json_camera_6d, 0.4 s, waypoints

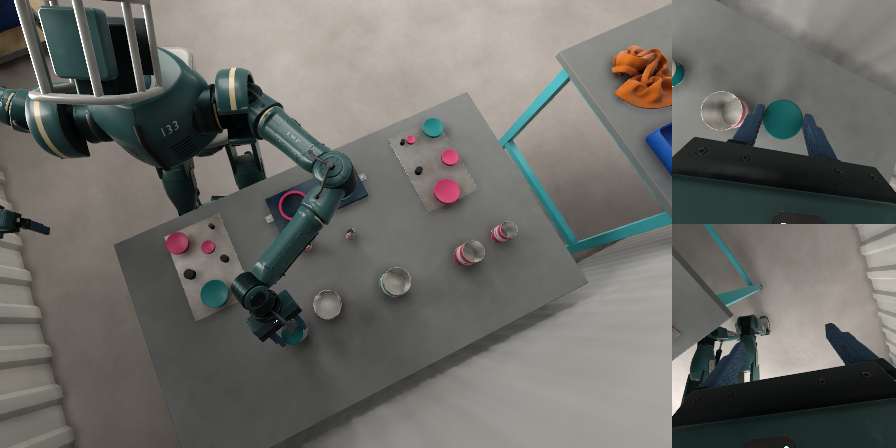R -826 22 1003, 0 26 97, -100 9 -3, 110. L -107 265 928, 33 62 71, -78 60 -16, 53. Base. Camera 1146, 0 -26 -97
{"right": {"position": [-0.826, 0.022, 1.003], "rotation": [0.092, 0.963, -0.254, -0.996, 0.088, -0.026], "gripper": 0.110}, "left": {"position": [-0.107, 0.265, 0.928], "rotation": [0.530, 0.506, -0.680, -0.782, 0.601, -0.162], "gripper": 0.053}, "base": [0.000, 0.000, 0.000]}

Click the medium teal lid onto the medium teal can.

{"right": {"position": [-0.826, 0.022, 1.003], "rotation": [0.092, 0.963, -0.254, -0.996, 0.088, -0.026], "gripper": 0.110}, "left": {"position": [-0.112, 0.264, 0.939], "rotation": [0.530, 0.507, -0.680, -0.783, 0.601, -0.161], "gripper": 0.043}, "base": [0.000, 0.000, 0.000]}
